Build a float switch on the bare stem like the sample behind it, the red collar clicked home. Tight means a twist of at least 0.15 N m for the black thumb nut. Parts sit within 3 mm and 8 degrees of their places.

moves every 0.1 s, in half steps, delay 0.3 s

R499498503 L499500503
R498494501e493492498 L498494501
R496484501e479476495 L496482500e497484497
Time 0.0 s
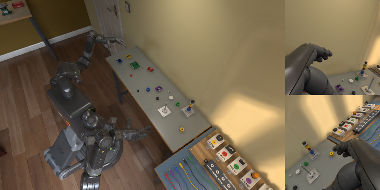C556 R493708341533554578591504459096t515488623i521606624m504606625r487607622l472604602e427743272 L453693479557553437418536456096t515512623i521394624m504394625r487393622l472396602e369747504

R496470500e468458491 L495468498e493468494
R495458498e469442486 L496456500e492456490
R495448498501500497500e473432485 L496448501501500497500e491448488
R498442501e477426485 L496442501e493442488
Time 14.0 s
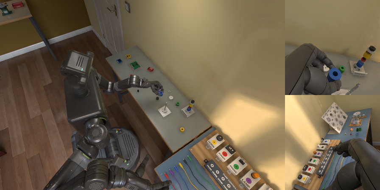C556 R513665275564554555563504422096t515488623i521606624m504606625r487607622l472604602e405681244 L532739414560562450436500424012t515472624i515435625m507455563r490457556l478458551e431760443

L511504485
hold
L501500504498502501500
hold
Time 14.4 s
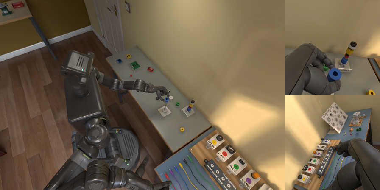C556 R513665275564554555563504422096t515488623i521606624m504606625r487607622l472604602e404681244 L540739401556563446430500428012t515472624i515435625m507455563r490457556l478458551e442754446

hold
L503506501
L503510501
L503516501
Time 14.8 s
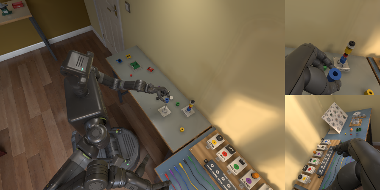C556 R512665275564554555563504422096t515488623i521606624m504606625r487607622l472604602e404681244 L540739401556562445430500429012t515472624i515435625m507455563r490457556l478458551e442754447

L501518502
L501526502
L501532502
L501550504
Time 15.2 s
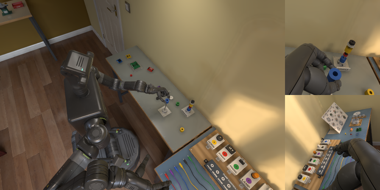C556 R513665275564554555563504422096t515488623i521606624m504606625r487607622l472604602e404681244 L541740400556562445430500429012t515472624i515435625m507455563r490457556l478458551e441754446

L501564504
L501574504e465516499
L501574502e467514498
L501576502e469512497
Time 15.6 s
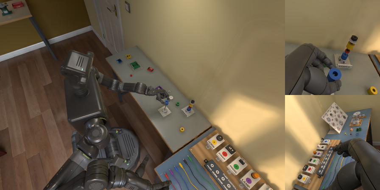C556 R513665275564554555563504422096t515488623i521606624m504606625r487607622l472604602e404681244 L541746400556562445430500429012t515472624i515435625m507455563r490457556l478458551e438756446

L501572502e471512492
L501556504e480510493
L501538502e487506494
L501520502t503488497e492502497
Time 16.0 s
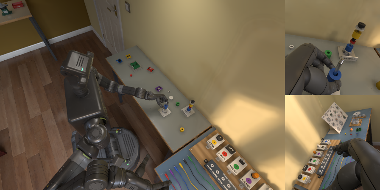C556 R513665275564554555563504422096t515488623i521606624m504606625r487607622l472604602e405681244 L541762400556562445430500429012t515472624i515435625m507455563r490457556l478458551e431759445

L501510502t502491498i501508498e495502498
L501504504t500497499i500503499e497502499
Lt499501500i500499500e499502498
Lt499501500i500499500
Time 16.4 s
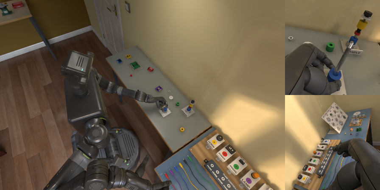C556 R513665275564554555563504422096t515488623i521606624m504606625r487607622l472604602e405681244 L541771400556562445430500429012t515472624i515435625m507455563r490457556l478458551e428760444

Lt499502500i500498500
Lt500502500i500498500
Lt500506500i500494500m500500502r500501501l500501501
L501500502t500505500m500501506r500501502
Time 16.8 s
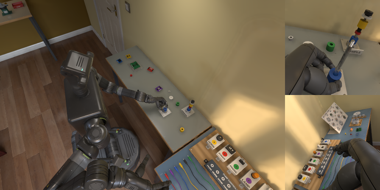C556 R513665275564554555563504422096t515488623i521606624m504606625r487607622l472604602e405681244 L541771400556562445430500429014t515474624i515434625m507455563r490457556l478458551e428760444

Li500496500r500502506l501502505
Lm500500506r500501504l501501504
Lm500500506r500501506l501501506
Lr500501505
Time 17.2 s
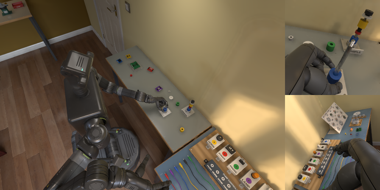C556 R513665275564554555563504422096t515488623i521606624m504606625r487607622l472604602e405681244 L541771400556562445430500429021t515479624i515428625m507456565r490458557l478459551e428760444

Ll501501503
Lr500500502
Ll500500501
hold
